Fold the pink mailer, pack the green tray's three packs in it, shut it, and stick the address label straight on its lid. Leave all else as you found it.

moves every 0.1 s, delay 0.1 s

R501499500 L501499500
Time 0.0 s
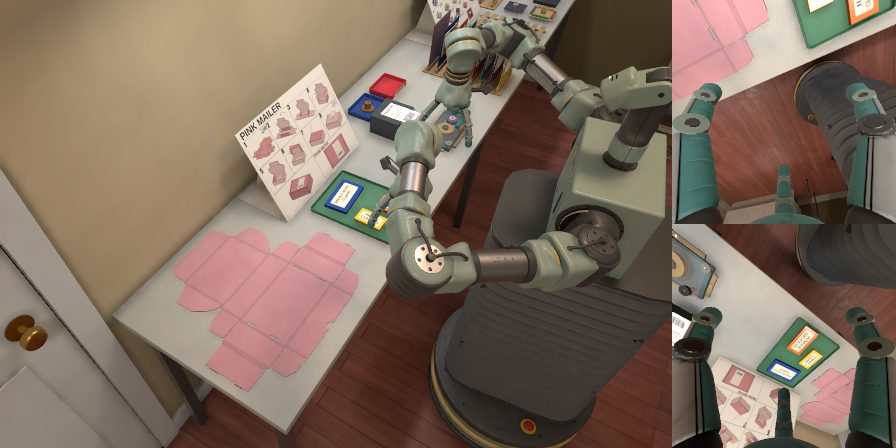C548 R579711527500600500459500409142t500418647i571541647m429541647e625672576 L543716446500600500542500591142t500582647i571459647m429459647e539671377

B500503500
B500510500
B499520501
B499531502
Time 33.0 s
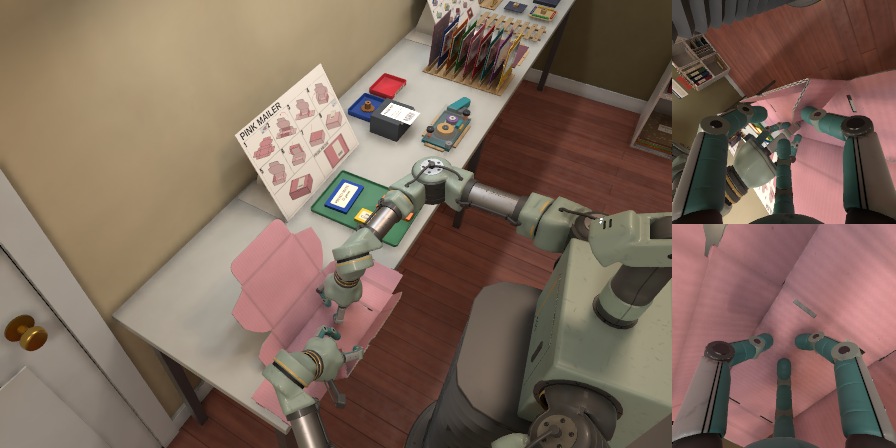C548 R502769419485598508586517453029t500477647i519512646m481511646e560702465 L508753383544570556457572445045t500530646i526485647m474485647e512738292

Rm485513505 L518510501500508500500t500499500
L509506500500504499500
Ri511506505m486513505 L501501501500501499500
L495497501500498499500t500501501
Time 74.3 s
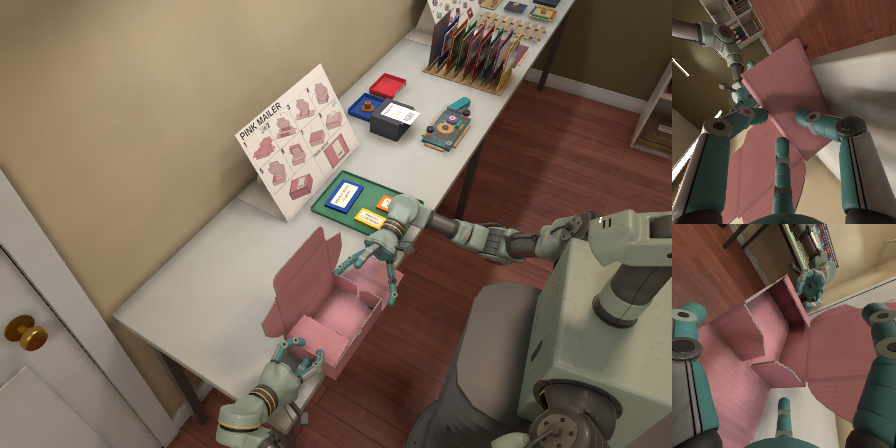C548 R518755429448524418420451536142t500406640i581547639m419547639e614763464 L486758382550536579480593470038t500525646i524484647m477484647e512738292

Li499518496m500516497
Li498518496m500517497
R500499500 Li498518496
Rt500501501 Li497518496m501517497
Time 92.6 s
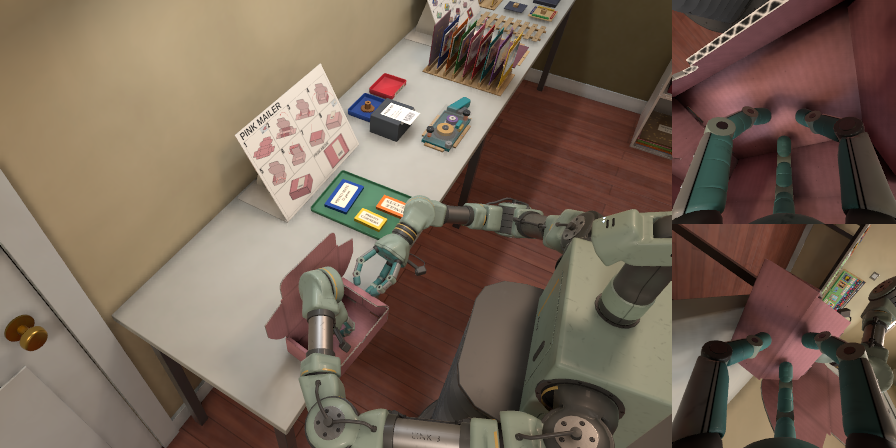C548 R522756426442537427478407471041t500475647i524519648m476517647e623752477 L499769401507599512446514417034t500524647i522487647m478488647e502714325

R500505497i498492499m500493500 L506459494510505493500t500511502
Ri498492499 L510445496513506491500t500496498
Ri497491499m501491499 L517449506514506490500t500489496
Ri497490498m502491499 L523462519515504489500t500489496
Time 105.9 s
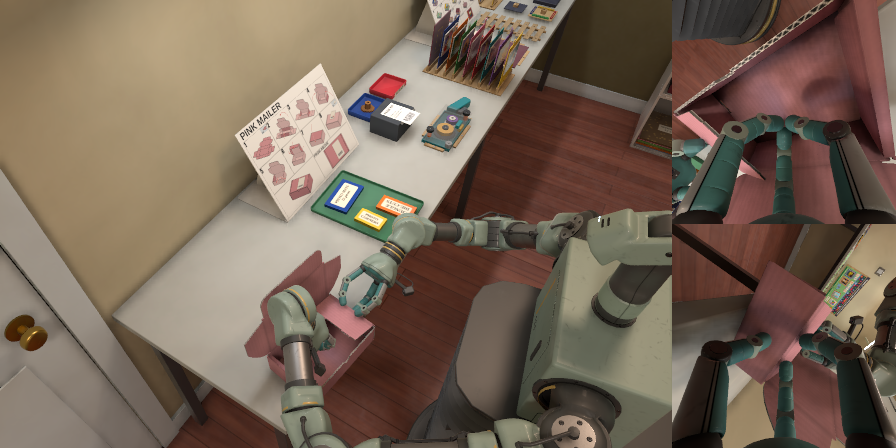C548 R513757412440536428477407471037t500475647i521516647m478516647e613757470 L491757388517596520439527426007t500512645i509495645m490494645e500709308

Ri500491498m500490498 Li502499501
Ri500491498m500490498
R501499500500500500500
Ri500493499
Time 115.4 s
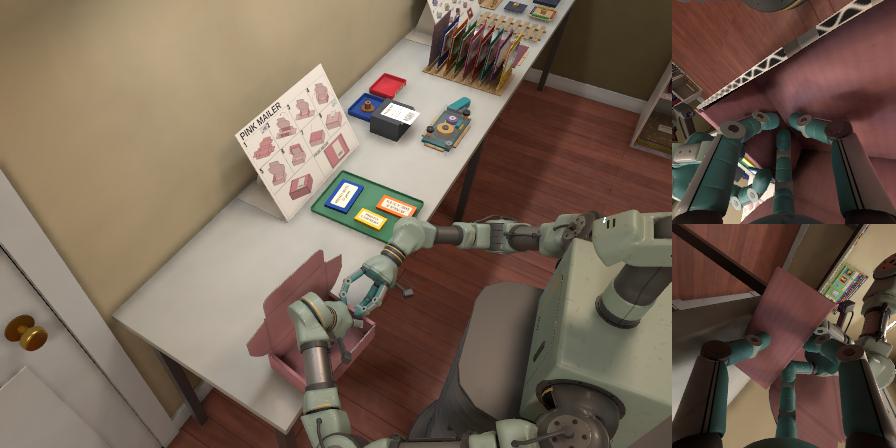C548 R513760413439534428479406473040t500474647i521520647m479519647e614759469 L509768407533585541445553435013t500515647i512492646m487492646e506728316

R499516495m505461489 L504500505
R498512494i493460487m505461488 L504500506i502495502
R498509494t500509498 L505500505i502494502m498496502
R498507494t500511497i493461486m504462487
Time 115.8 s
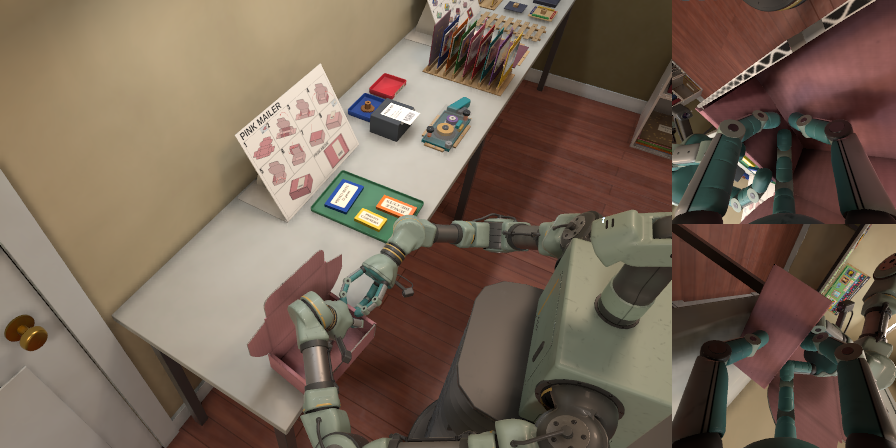C548 R513759413440536429478407472039t500470648i521515647m479515647e614758469 L509768407533585541446553435012t500515647i513494646m488494646e506728316

R498505494t500514496 L504500504m497494503
R498503494t500517495m504468488 Li502492503
R498502494t500520494i493470487 Lm497493503
R498500494t500523493i495471487m502473489 Li502491503m496493503
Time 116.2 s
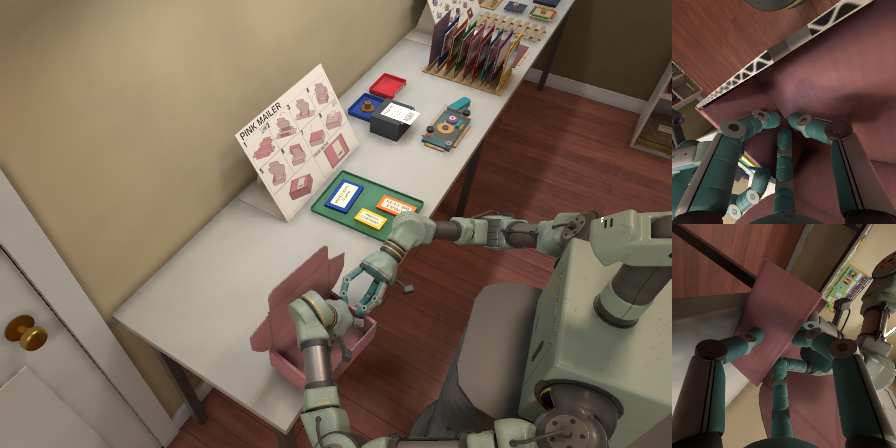C548 R513757413440538429476408470037t500464649i521504645m479504645e612756470 L509768408533585541446553435012t500515647i513494646m489494646e506728316

R498500494t500525492i494477489m502476490 Lm496493503
R498501493t500528491i494480491m501480492 Li502491502
Rt500531490i495484492m501483493 Li502491502m495492502
Rt500533488i495485493m500485494 Lt500502501
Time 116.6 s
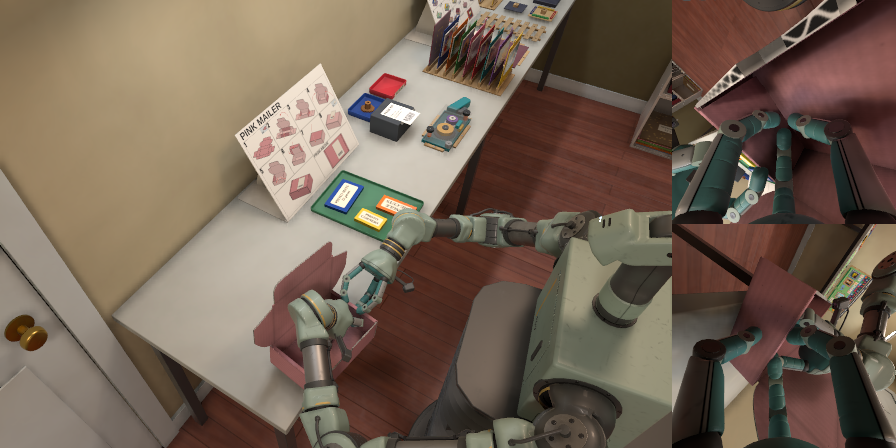C548 R513755413441540430475408469037t500463649i521499644m479499644e611755471 L509768408533585541445553435011t500514646i513494647m489494646e506728316

Rt500535487i496487494m500486495 Li502490502m494492503
Rt500536486i497489495m499488496
Rt500535486i497490496m499489497
Ri498491496m499490497 L505500503m494491503
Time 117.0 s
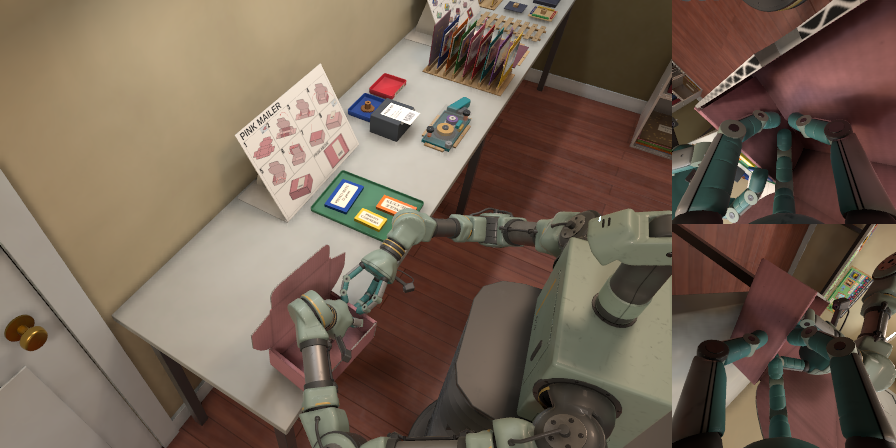C548 R513756413441540430474408469031t500473646i521501645m477501645e611755472 L508768407533585541446552435012t500515647i512494646m488494646e506728316

Rt500525489i498490496m500490496 Lt500501500i503489503
R499503494t500517493i498490496m501490496 L506499503m495490503
R499507494t500510497i499491496m502491496 L505499502t500500499i504488503
R499511494t500502502i499493497m502492497 Lm497490503
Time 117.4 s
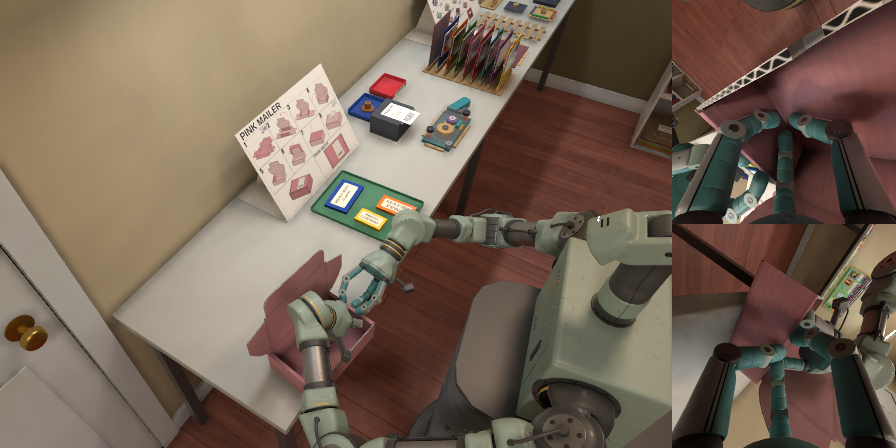C548 R513756413441539430475408470019t500494637i521504646m475504646e612756471 L508768407533585541446552434014t500516647i512494646m485494647e506728316

R500517497t500486508i501498500m502497499 L503499501m498491502
R500520497t500479510i501499501m502498500
R500523497t500473512i502499501m502498500 Lm499493501
R500524497t500467513i502499501m501498500 L503498502t500500501i505492502m500493501
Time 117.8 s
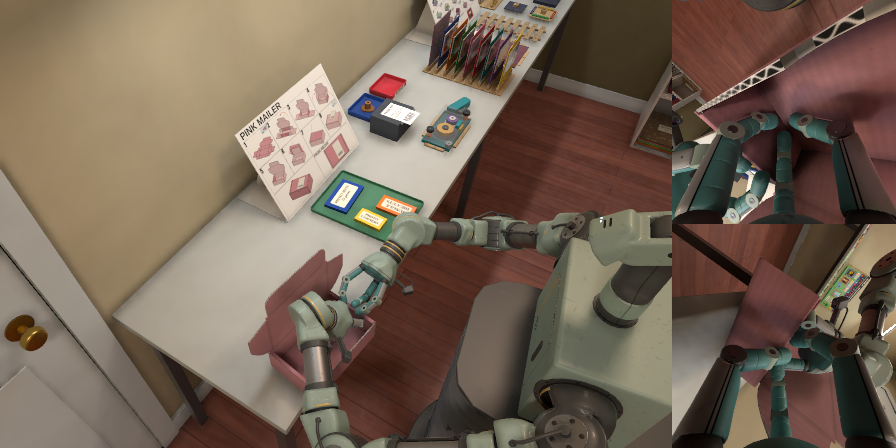C548 R512757412440536429478407471014t500501635i520504644m477504645e612757470 L509768407533585541445552434017t500515646i512491647m484491648e506728316

Rt500461515i504497501m501498500 Lm501493501
Rt500454516i504498502m501498500 Li505493502m502494500
Rt500448517i504499502m501499500 Li505494502
Rt500442518i504499502m501499501 Lm503495500
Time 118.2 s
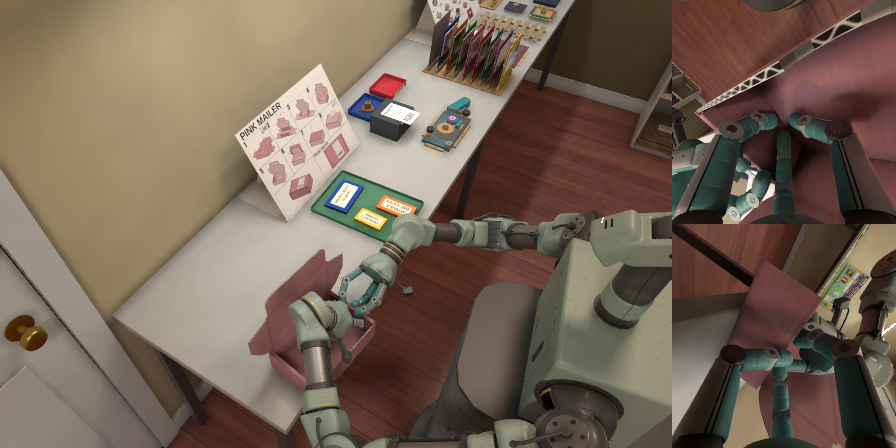C548 R512757412440536429478407472016t500502632i521508645m477507646e613757469 L509768407533585541446552434017t500515647i512490647m484491648e506728316

Rt500440519i502500501m501500501 Li505495502
Rt500438520m501501501 Lm503496500
Rt500437519i501500500 Li505496503m503496500
Ri500501500m501503500 L503499502
Rm500503500 Lm503496500
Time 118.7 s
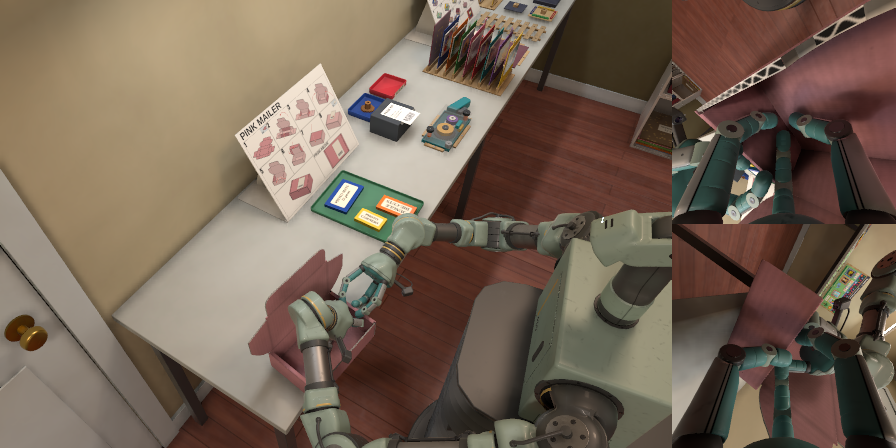C548 R512757412440536429478407472017t500501631i524509647m478509647e612757470 L509768407533585541446552435016t500515647i513491647m486491647e506728316

Ri499503500 Li504496502m502497500
Ri498503499 Lm502497500
Li504496502
hold
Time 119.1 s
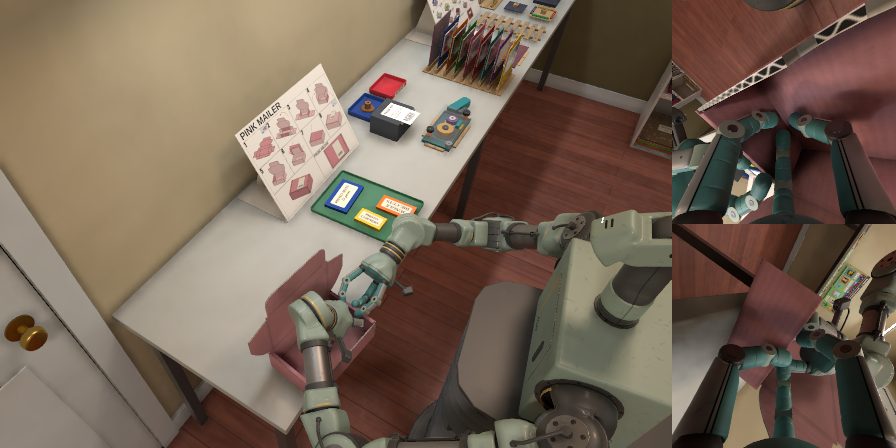C548 R512757412440536429478407472018t500501631i523511647m478512647e612757470 L509768407533585541446553435015t500515647i513491647m487491647e506728316

Li504497502m501497500
Li504497501
Lm501498499
Li503497501
hold
Rm500501500 Lm500498501
hold
Li502497502
Lm499498501
hold
Li502496501
Lm499498501
hold
Lm498498501
hold
hold
Li502496501
hold
Lm498497501
Li501496501
hold
Lm497497502
Li501496502
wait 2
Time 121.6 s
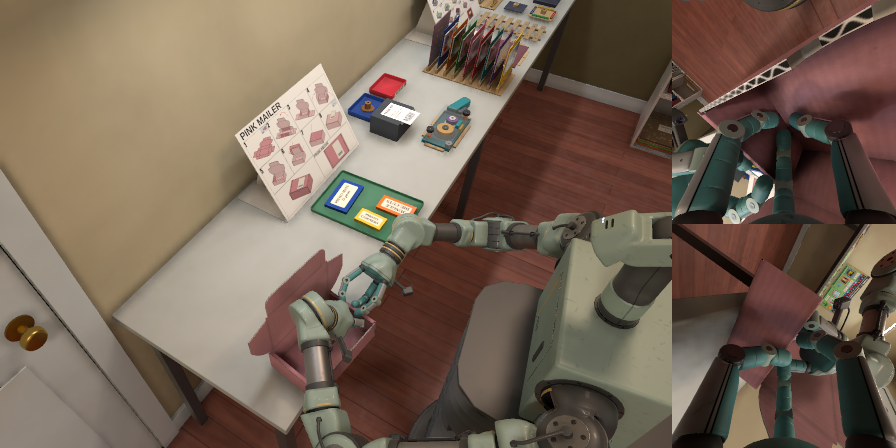C548 R512757412440536429478407472018t500500631i522512646m478513647e612757470 L509768407533585541445553435014t500515647i513493647m487493646e506728316

hold
hold
Li502496501
hold
Lm497497501
hold
hold
Li502496501
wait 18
Lm498497502
hold
hold
hold
hold
hold
hold
hold
Lm497496501
hold
hold
hold
hold
hold
hold
hold
hold
hold
hold
Li502497502
hold
hold
hold
R501520497
R501513497 Lm498497502
R501505497
R501497497
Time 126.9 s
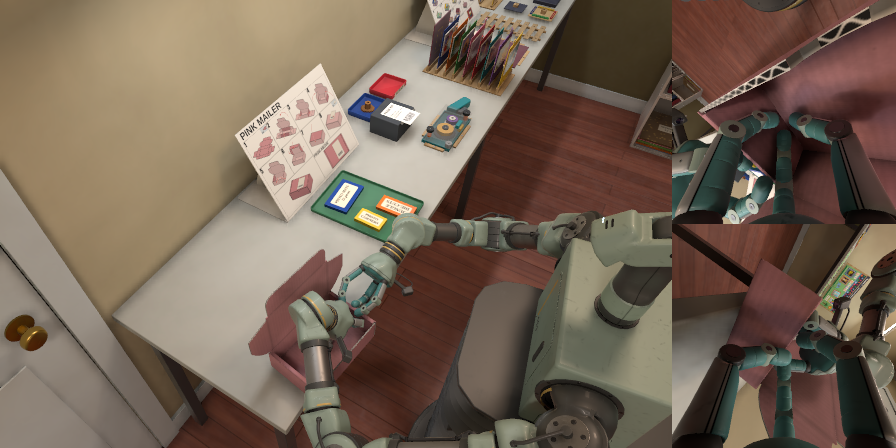C548 R512757412440536429478407471018t500499632i522512646m478513647e612757470 L509768407533585541445553435014t500515647i513493647m487493647e506728316

R500493497t500442515 L500499501i502496501
R500492500 L498499500
R501492502 L496498498
R501494504 L494497497i501497500m498497501
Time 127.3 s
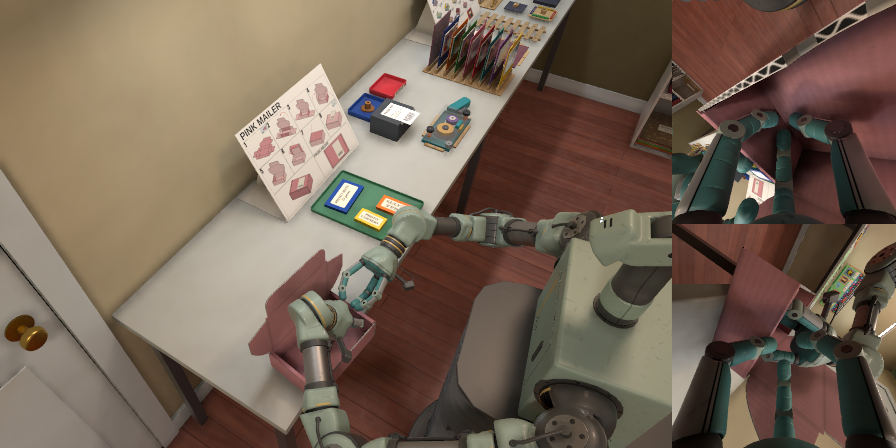C548 R512751412440537429477407471029t500482643i522512646m478513647e610755472 L509768407534585541445553435015t500515647i514492647m487493647e506728316

R501497504 L493496496500499500500m499498500
Rt500470502 L494497496i499502499m501502499
Rt500475502 Li498503499
Rt500479502
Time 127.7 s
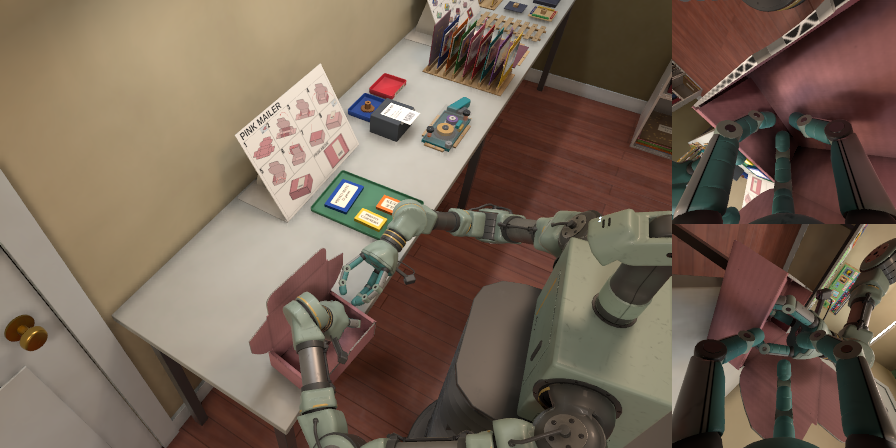C548 R513747414441537429476407471041t500465649i522512646m478513647e610753473 L506767406533585541446553434018t500515647i515489647m485490648e505727315

Rt500482502 Lm501501499
Rt500485502 Lm501501499
R500505500t500487502 L501499500
Rt500489501
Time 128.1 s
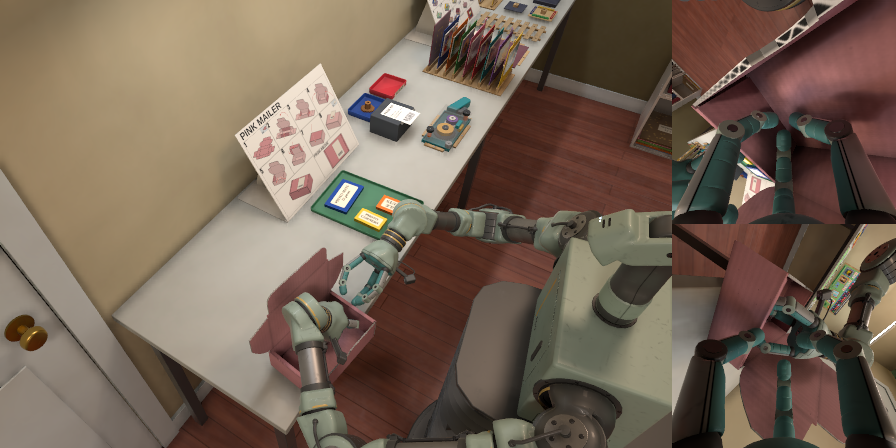C548 R513748414441537429476407471040t500466649i522512646m478513647e610753473 L506767406533585541446553434015t500515647i513492647m487492647e505727315

Rt500490501
Rt500492501
Rt500493501 L501499500
Rt500511498
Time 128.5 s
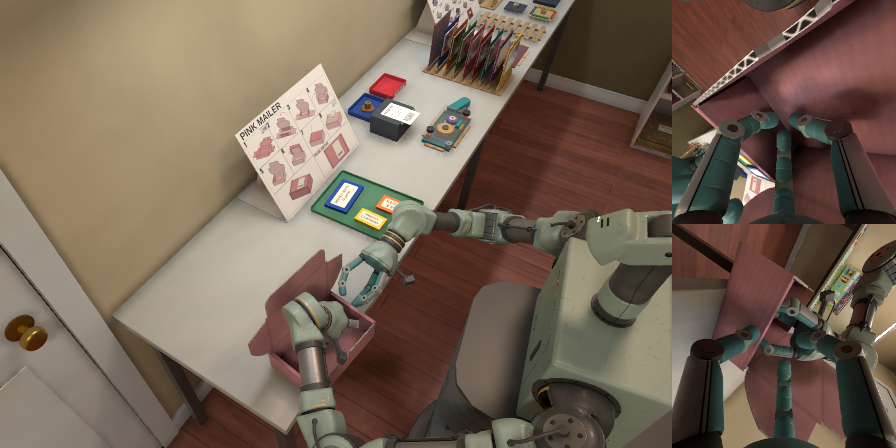C548 R512749414441538429475407471044t500460649i522512646m478513647e610753473 L506767406533585541446553434015t500515647i513492647m487492647e505727315

Rt500515497
hold
Rt500506499
hold
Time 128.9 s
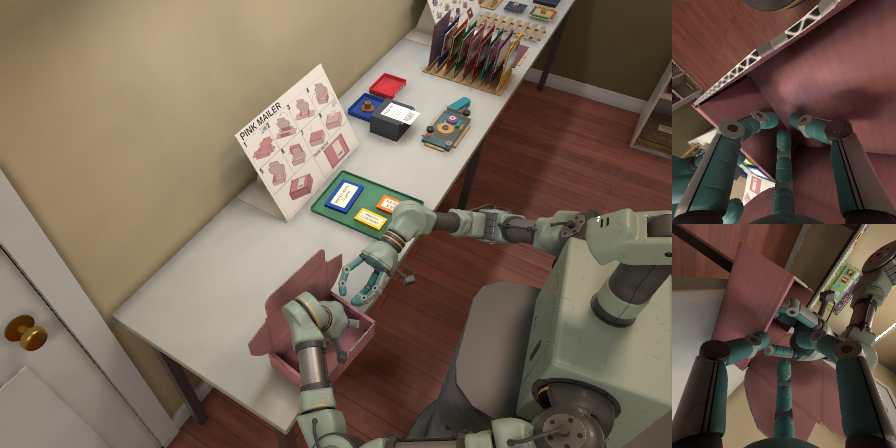C548 R512749414441538429476407471035t500473647i522512646m478513647e610753473 L506767406533585541446553434015t500515647i513492647m487492647e505727315

hold
R502507502 L501499500
R503514505500499500500 L502499501
R502520504 L504499504
R500519501 L505500507
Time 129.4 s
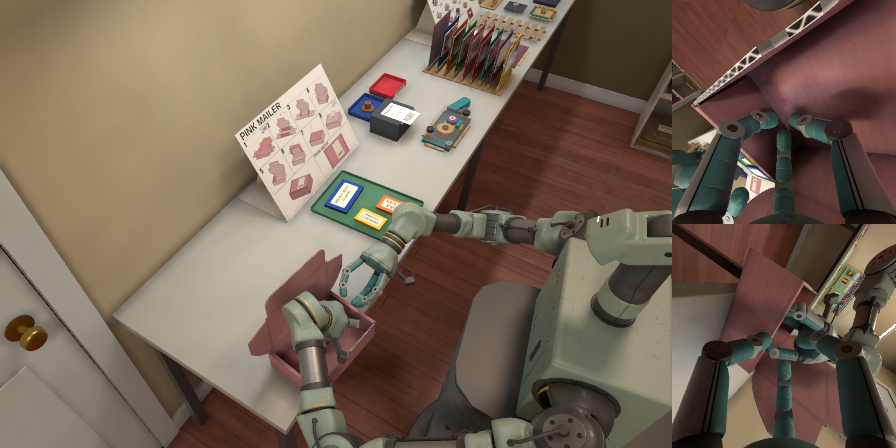C548 R513752415441538428476407471034t500475647i522512646m478513647e611754473 L506767407533585541446553434015t500515647i513492647m487492647e505727315

R499515497 L505500507
R499510497 L505500506
R498505501 L504499508500499500500
R497503506500499500500 L503499512
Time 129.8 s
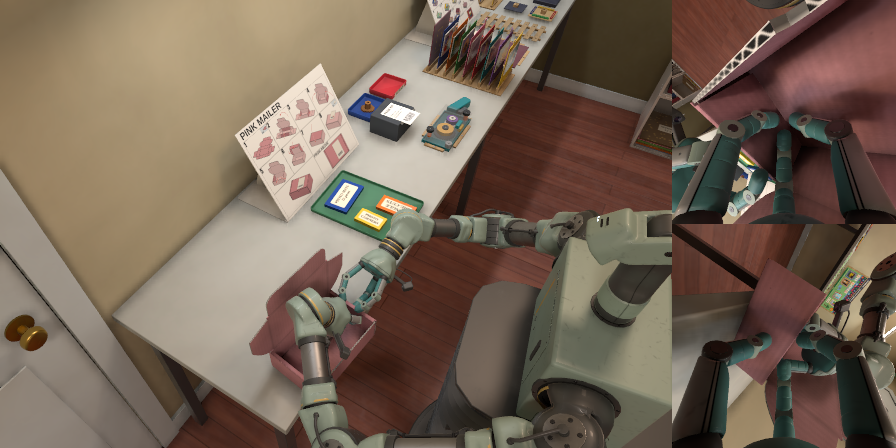C548 R513758415442538428476407471034t500475647i522512646m478513647e613756471 L508767409533585541446553434014t500515647i513493646m487493646e506727317

R496501514500497500500 L501499518500498500500
R495501519500496500500m500499499 L500499523500497500500m500497501
R495501522500496500500m500498499 L499500526500496500500i500496501m499496501
R495500523500496500500i499499500 L500499526500496500500i500495501m499495502
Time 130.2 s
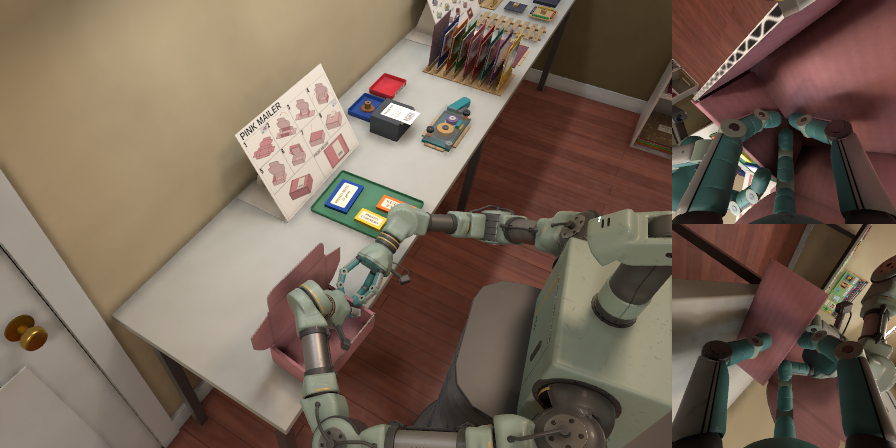C548 R511758421444538426477407470035t500475646i522514646m479514647e612754473 L507767415532585542448553432012t500515647i513496646m488496646e506727322

R496500523500496501500i499498501 L500499526500496500500m498494502
R496500523500496501500m499497500 L500499526500496500500i500494502
R496500523500496500500i499497500 L500499526501496500500m498493502
R495500523500496500500 L500499526501496501500i500493502
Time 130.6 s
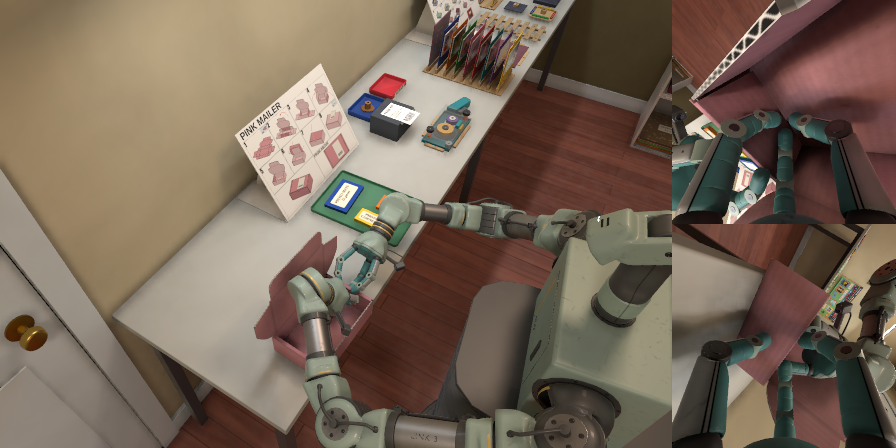C548 R510758430448538424479407469035t500474647i522514647m479514646e610750476 L506767424530585543452553430012t500515647i513495646m488495646e507726331

R495500523500496500500m499496500 L500498526501496501500i501493501m498493502
R495500521500497500500 L500498525500497500500i501493501m498492502
R497500514500498500500i499496499m498496500 L501498518500498500500i501493501
Rt500502500 Lm497492502
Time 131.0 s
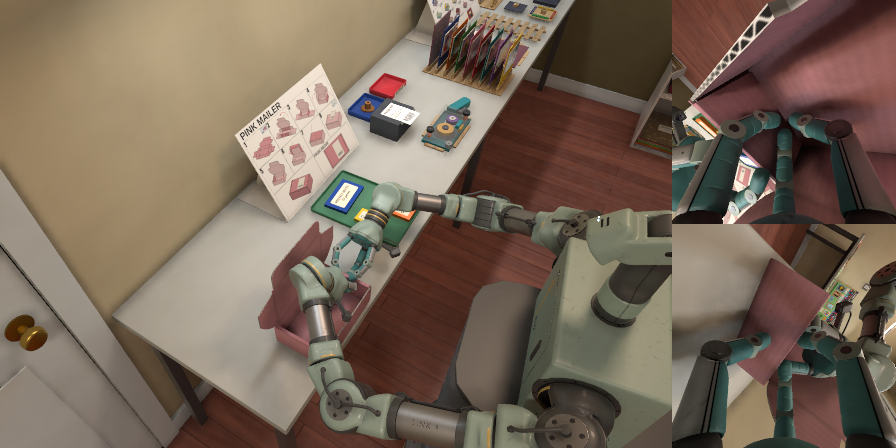C548 R509758439451538421480408468035t500474647i522514647m479514646e607746478 L505768433528585545455553428012t500515647i512494646m488494646e509725339

Ri499496499m498496500 Li502493502
hold
Ri499496499m498496500
Rt500503499 L503498502i503493502m497493502
Ri499496499m498496500
Rt500499499i503498499m494498500 L502497501t500504500i507491502m494491502
R500500497t500489499i512503499m485503500 L499491494501500500500t500512500i516486501m485485501
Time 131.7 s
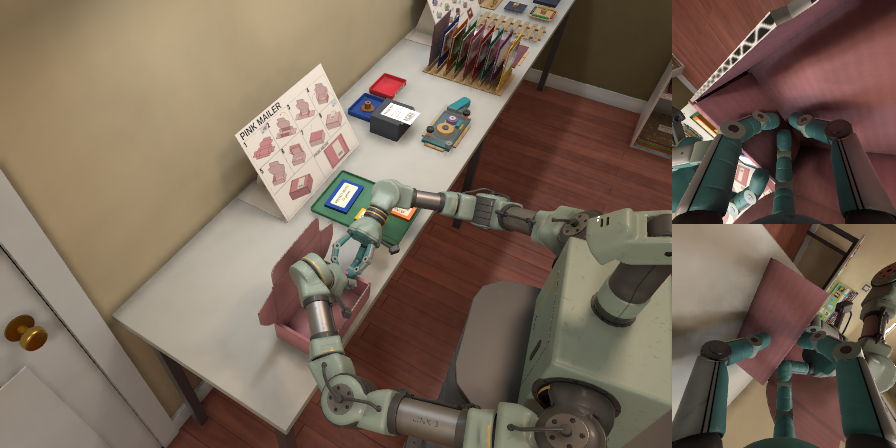C548 R508758440452538421480408467035t500474647i522513647m479513646e607745479 L505768434527585545456552427013t500515647i512493646m487493646e510724341

R501499498t500478500i522508499m475509500 L496483486t500520500i526481500m475480500
R503495501501500499500t500471499i527513498m472513498 L494468480t500524499i534478497m467477496
R505488504504499498500i516510499m480511498 L492458476t500524500i526487498m465479494
R505481505509499494500t500494500i505506500m487508498 L491454473498501502500i511498500m473484493e487476484
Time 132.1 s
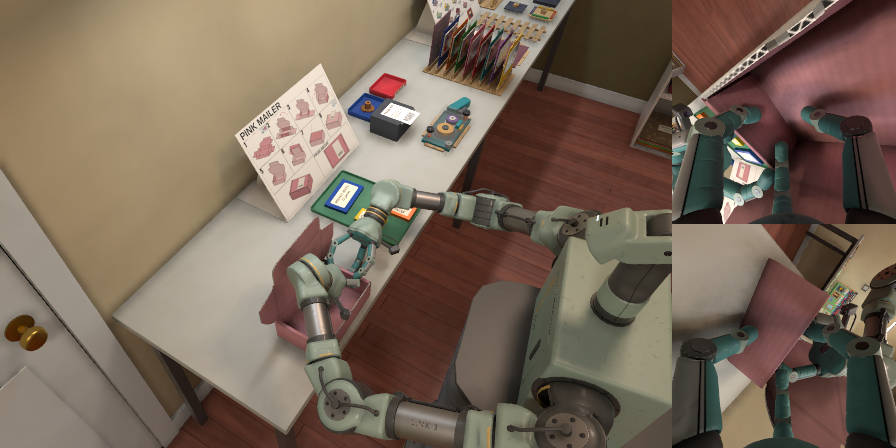C548 R509758440452538421480408468067t500458647i536518646m462519647e607745479 L504765431527585545456553427053t500531647i529479647m471480647e508722337

R504476504514499492500t500503501i498502501m499503500 L490461468494502504500t500508500i501504501m492498499e487471485
R503473503517500490500t500505501i497500501m506500501 L487472463489503507500i497504501m508508503e488468486
R502474500518500489500m508498502 L485481458486504509500m513511505
R499478496518500489500m507498501 L485488456483505510500
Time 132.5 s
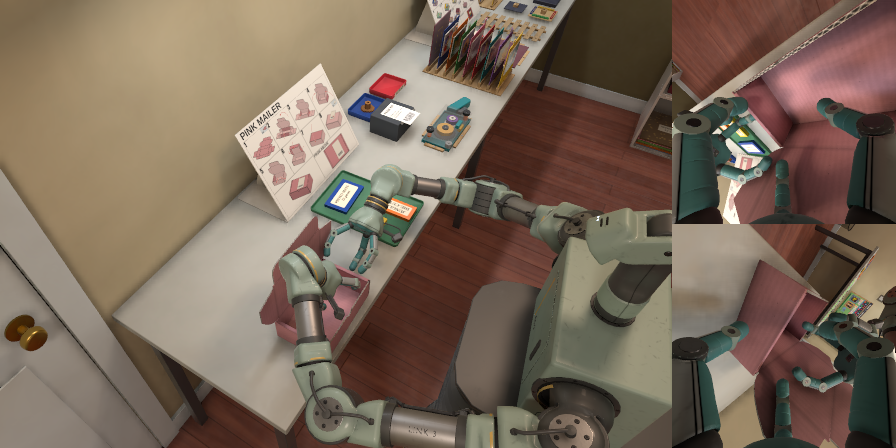C548 R510751443457554428472416454091t500448646i545526646m449528645e605735485 L499749420524589539452546425095t500550647i545474646m446467643e503712330

R496484491518500489500 L484490455483505511500
R493491486519500489500 L482491455483506511500
R491496482519500489500 L478493455485507511500m501501500
R489499479519500489500 L473495455487509510500
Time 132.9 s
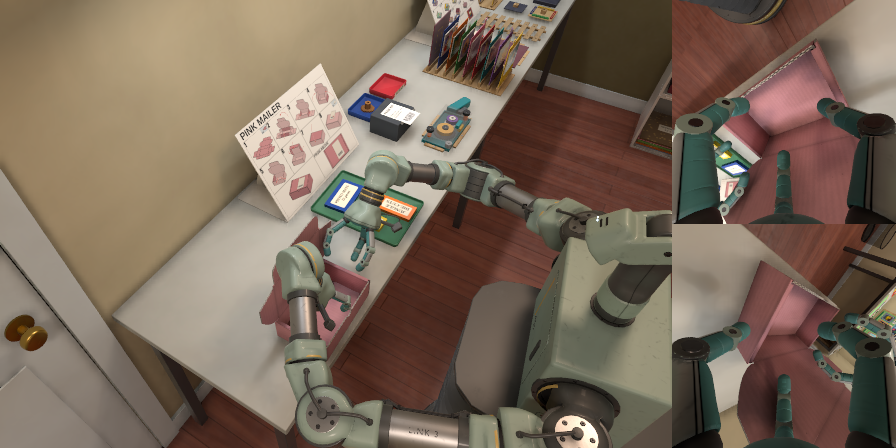C548 R509746441465574442461433437086t500449646i544525646m456526646e596723487 L493745403513597519443523421086t500550647i544474646m456474647e499700324

R488500478518500489500 L467498455489510509500
R488500478518500489500 L464498456492512507500
R489500479518500489500 L463496458494515506500
R489501478519500489500 L464492461496518504500
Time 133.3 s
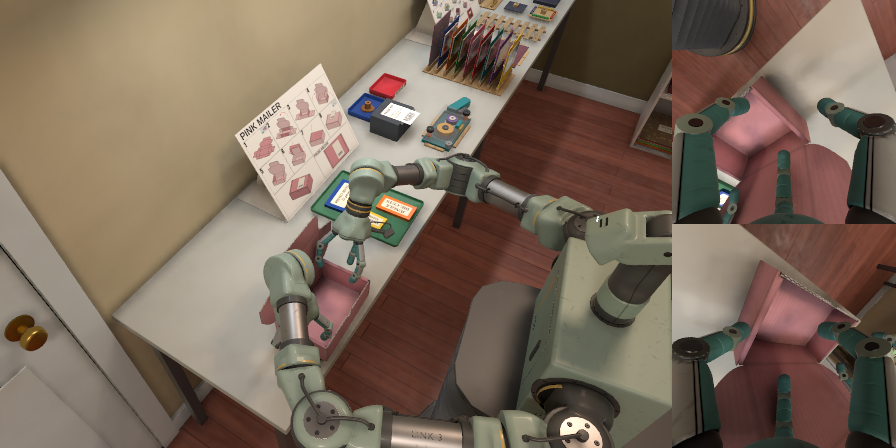C548 R505747434477589461454455424086t500449646i544525646m456526646e581714482 L481745387503600504432505427086t500550647i544474646m456474647e498691317

R488502477519500490500 L464490465498520502500
R487503475518500490500 L464490473500520501500
R486506476518500490500 L464492481500521500500
R488514478515500491500 L465494496500521500500
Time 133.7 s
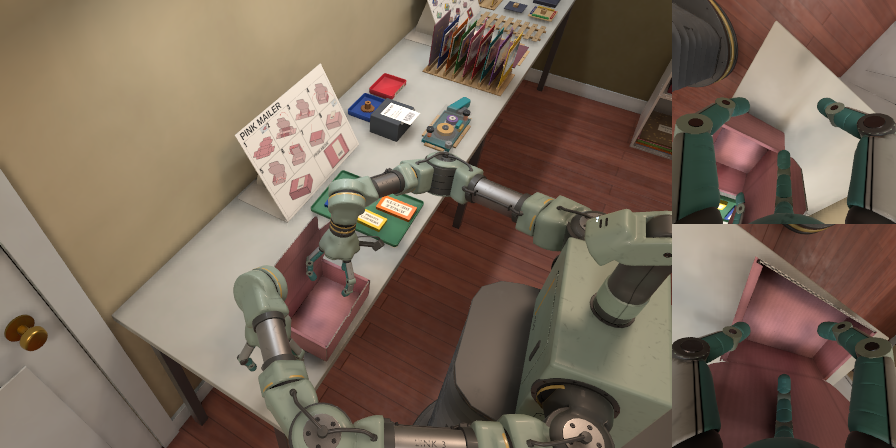C548 R501748427490598483449481416085t500449646i544525646m456526646e566704472 L467742374500600500416500445086t500550647i544474646m456474647e498686310

R491524483512500493500 L465496508500521500500
R496536491507500496500 L468498515500520501500
R499544497 L473498515500517501500
R502541500 L483499511500512501500
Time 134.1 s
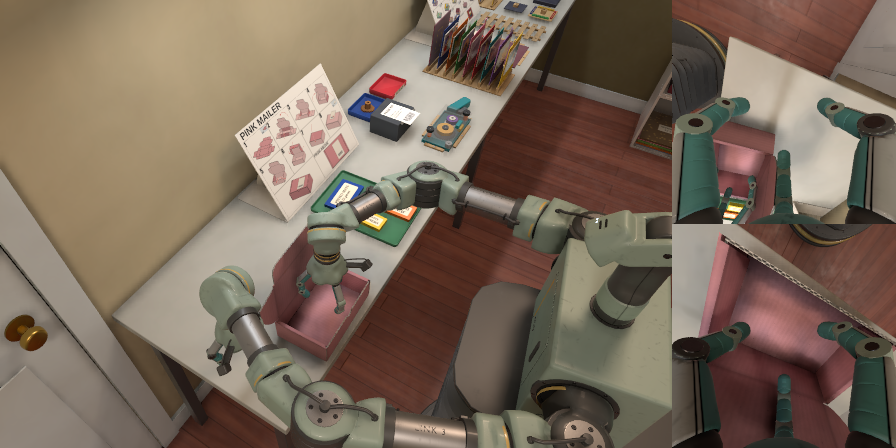C548 R497755421499600499448499414085t500449646i544525646m456526646e556701460 L455741374501600500406501466086t500550647i544474646m456474647e499683320

R502533500500500500500 L492498505
R501523499 L498499501500503501500
R501519499
R502513499
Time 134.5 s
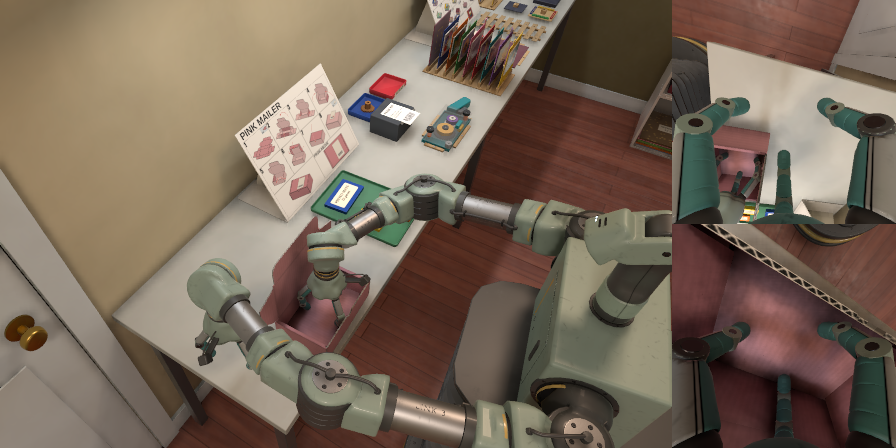C548 R497769421501600500448500414085t500449646i544525646m456526646e556710458 L448741378500600500402501479086t500550647i544474646m456474647e500683329

Rm500501501
hold
Ri499502502m500502502
Rt500500501
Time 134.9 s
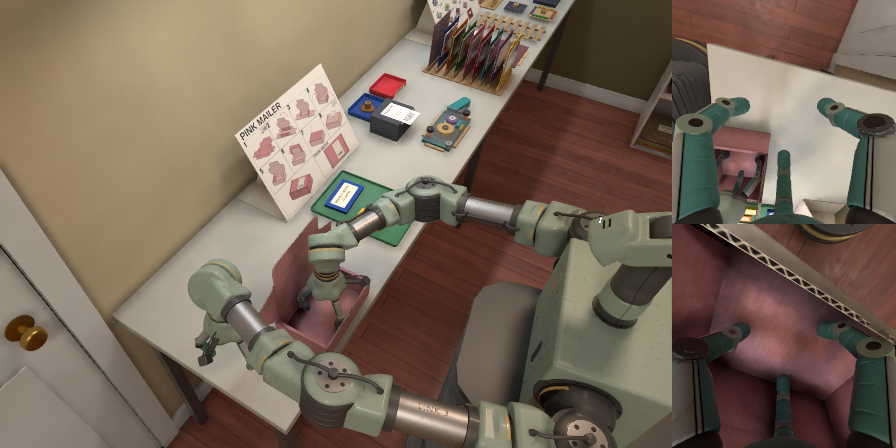C548 R497770420499600500448500414085t500449646i544524645m456524646e556710458 L449741377500600500402500480086t500550647i544474646m456474647e500683329

Ri499503502 L501499500
hold
Ri499504502m500503501 L502499502
L509499511
L517499520
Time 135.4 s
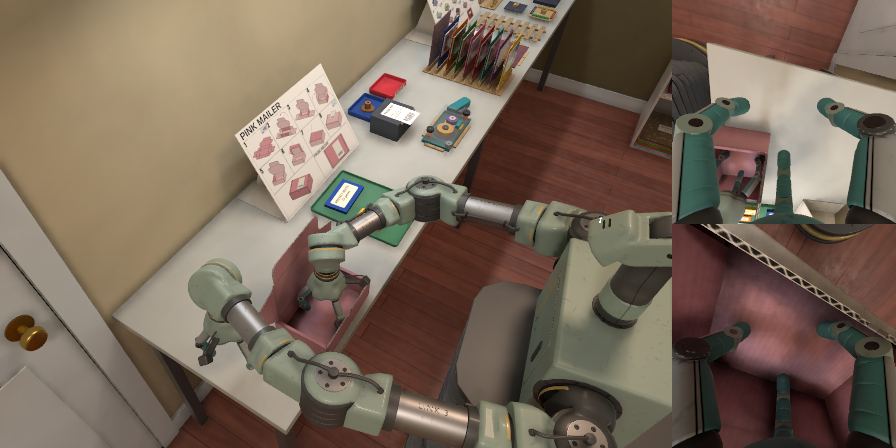C548 R497770420499600500448499414084t500449647i544524646m456524646e556710458 L449741377500600500402500480086t500550647i544474646m456474647e500683329

Ri499505502m500504501 L526499517
L532499507500498500500
L537500498501496499500
L539501497502495498500
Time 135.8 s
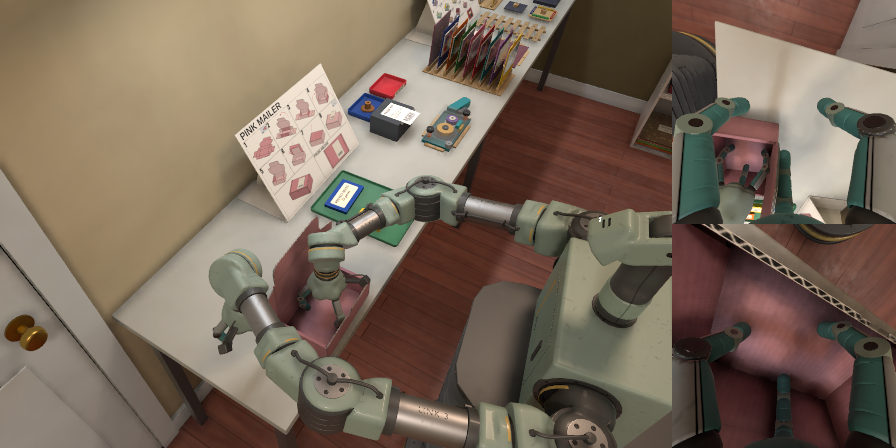C548 R497770420500600499448499414084t500450647i544524647m456525646e556710458 L458741383499600500402499478086t500550647i544474646m456475647e500683327

L538502503504494497500
Ri499505502 L536503510506492495500
Ri499506502 L531502515506488495500m499494500
Rm499505501 L526501516506485495500m499493500e499517497
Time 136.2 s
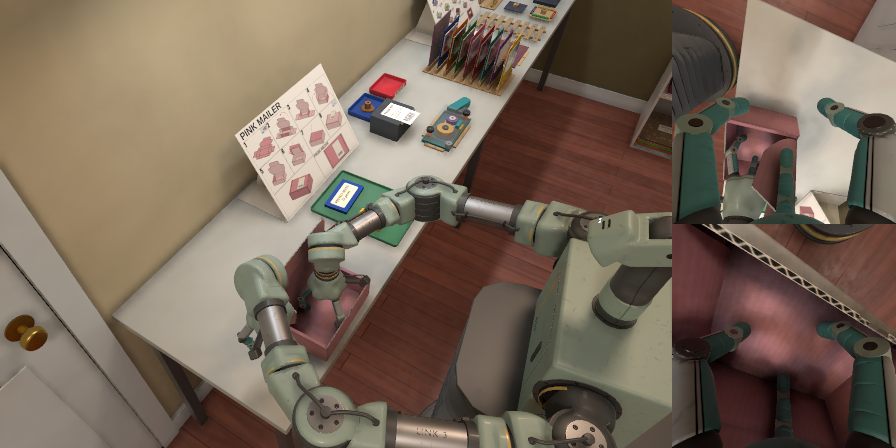C548 R497770420499600499448499414084t500450647i544524647m456524647e557710458 L471742384503600506405505469084t500550647i544474646m457480647e498685317

L521501516504482495500m499493500
Ri499507501 L517502516503480495500m498495500
Rt500499500 L513501516503479495500
L511501517503479494500m498497499
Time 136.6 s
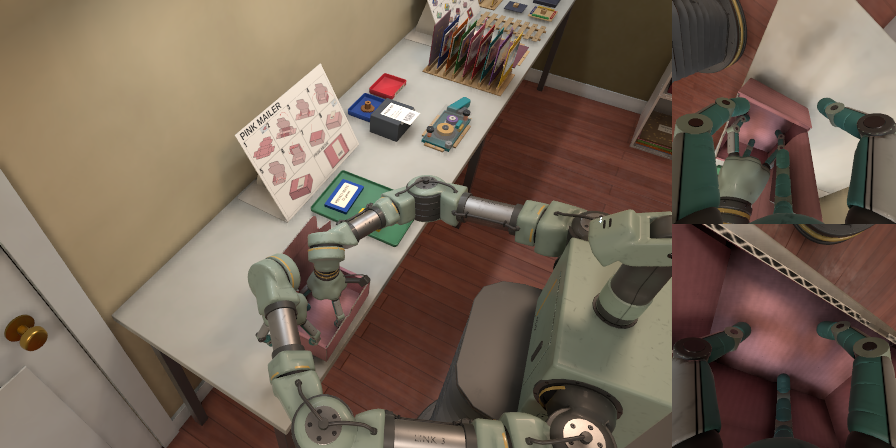C548 R497770420500600499448499414084t500450647i544524647m456525647e557710458 L479742389507599512416512448085t500550647i544474646m458474647e498690316

L508500517503479494500m497498499
L507500517502479494500
Ri499507501m499505501 L504500517501478494500
Rt500498500 L503500517501478494500m497499500
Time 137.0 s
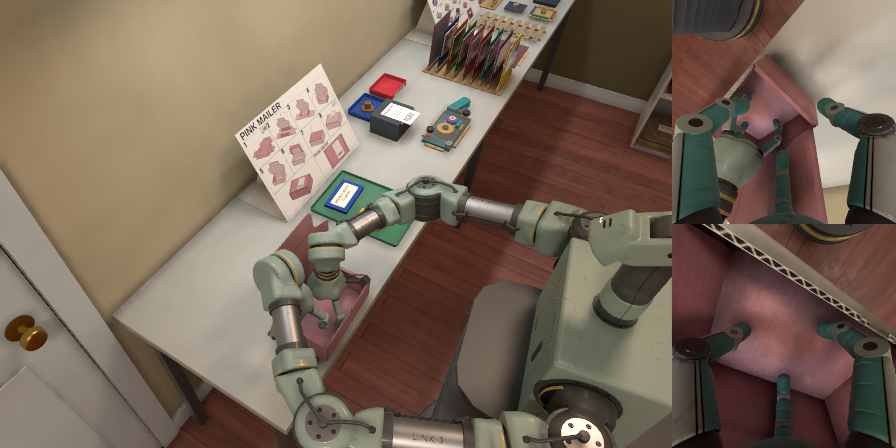C548 R497770420499600499448499414084t500450647i544524647m456525647e557710458 L482742396510598518434520428086t500550647i544474646m457473646e498694319

L501499517501479494500
L500499515501481494500m497500500
Ri498508501m499505501 L499499512500486496500
L499499507500492497500m497500500
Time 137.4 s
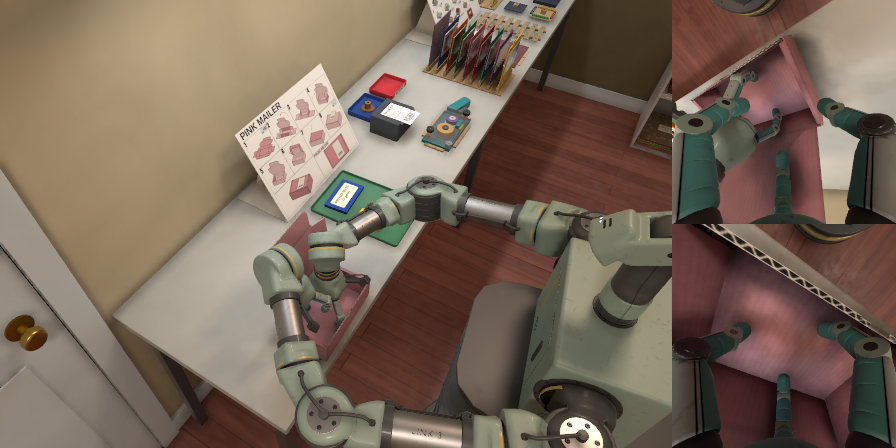C548 R497770421499600499448499414084t500450647i544525647m456525647e557710458 L482742402512597522456525414086t500550647i544474646m456473646e499697323

Lm497501500
Rm499506501
Rt500497500 L500500497500503501500
L500500494500507502500m498500500
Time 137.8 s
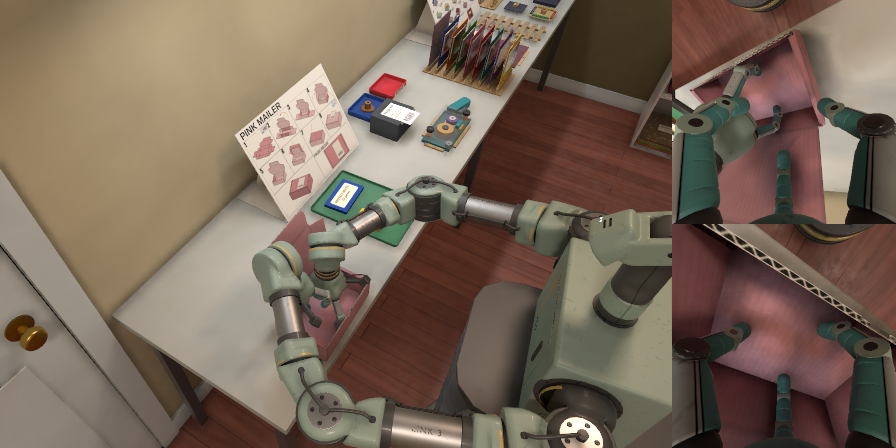C548 R497770421499600499448499414085t500450647i544525647m456525647e557710458 L482742403513597523461526412086t500550647i544474646m456475646e499697325

L500501489500513504500
L500501485499518505500
L498501483499520506500m499500501
L497500482499521506500
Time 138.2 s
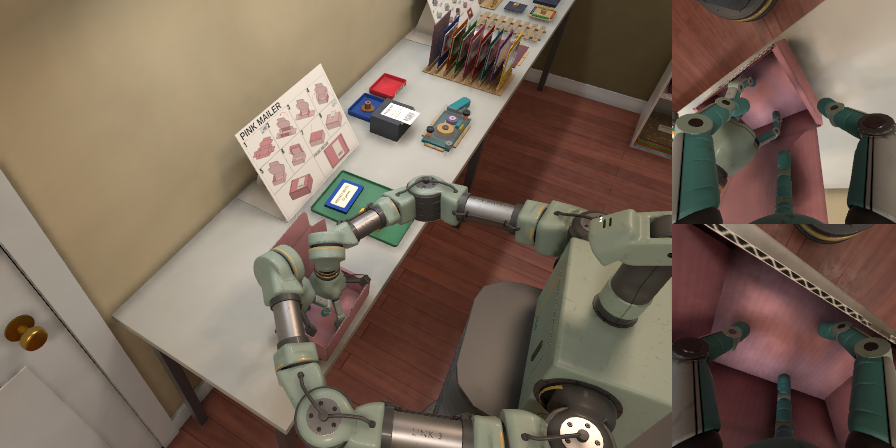C548 R497770421499600499448499414086t500449646i544525647m456525647e557710458 L483742399511597520445523420086t500550647i544474646m455475646e499696322

L495499483498522506500
L494499483498522506500m501500500
Rt500499501 L496499485497520505500
L502499486498517504500
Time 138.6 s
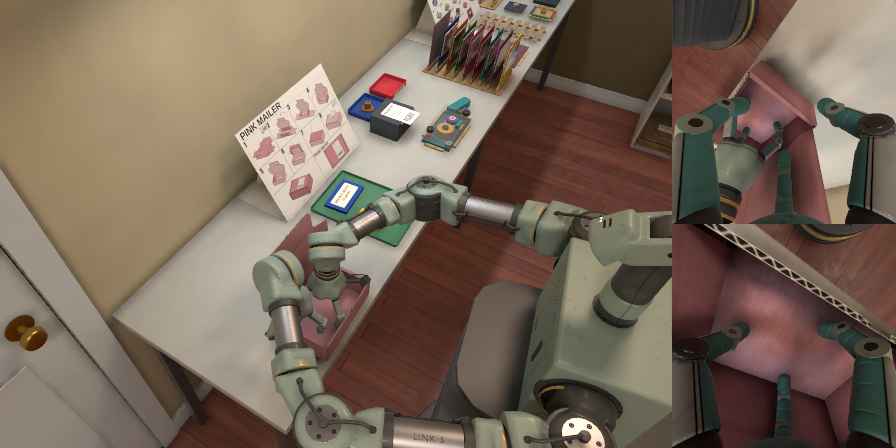C548 R497770421499600499448499414086t500449646i544525647m456525647e557710458 L481742393508598516423516438086t500550647i544474646m455475647e498693318

L516499490498511503500
Rt500499500 L526499494499506502500
Rt500500499 L523499498m500500499
hold
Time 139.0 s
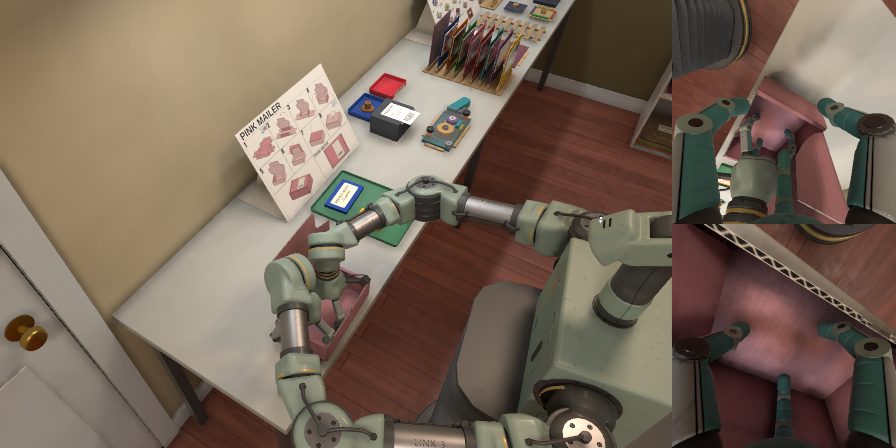C548 R497770421499600499448499414086t500449647i544525647m456525647e557710458 L486742389506599513415512448086t500550647i544474646m456475647e498691314

Rm498505501 L503500500
hold
Rt500501501
hold
